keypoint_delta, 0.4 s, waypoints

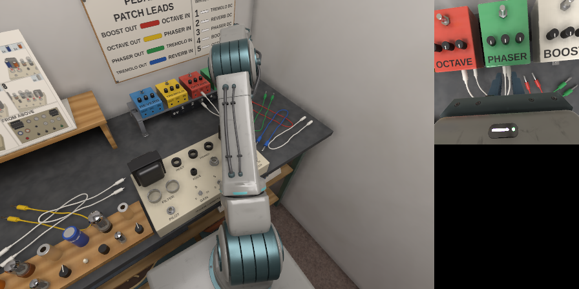R 37 537 825, -18 95 25, 84 1 54, 21. Base. Head -30 50. Camera 666, 0 76 65, 100 0 0

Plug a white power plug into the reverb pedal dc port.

R407443381513499519521499501 B500500500
